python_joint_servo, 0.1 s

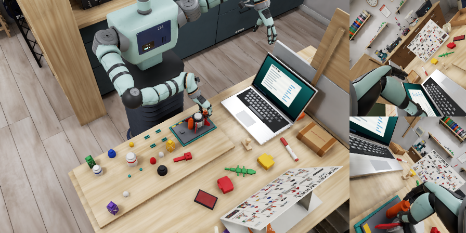R joints 77 25 -87 105 58 -90 120, 434 55 99, 7 4 -100, 97 24 8, 23, tips 12 20 105, 18 57 106, 3 54 105. L joints 84 95 -47 110 123 -101 71, 438 340 440, 0 0 -100, -100 0 0, 81, tips 13 10 103, 18 -89 104, 3 -90 105. Torso joints 350. Base. Camera 1097 -550 1254, -51 32 -80, 56 83 -2
right.servo_j([1.348, 0.441, -1.513, 1.833, 1.015, -1.563, 2.092])
right.gripper.move(0.023)
right.move_thumb(0.012, 0.020, 0.105)
right.move_index(0.018, 0.057, 0.106)
right.move_middle(0.003, 0.054, 0.105)
left.servo_j([1.461, 1.656, -0.825, 1.925, 2.155, -1.763, 1.234])
left.gripper.move(0.081)
left.move_thumb(0.013, 0.010, 0.103)
left.move_index(0.018, -0.089, 0.104)
left.move_middle(0.003, -0.090, 0.105)
torso.move(0.350)
base.move(0.000, 0.000, 0.000)

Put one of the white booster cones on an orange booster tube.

right.servo_j([1.358, 0.445, -1.504, 1.842, 1.033, -1.574, 2.093])
right.gripper.move(0.046)
right.move_thumb(0.012, 0.007, 0.105)
right.move_index(0.018, 0.070, 0.105)
right.move_middle(0.003, 0.070, 0.105)
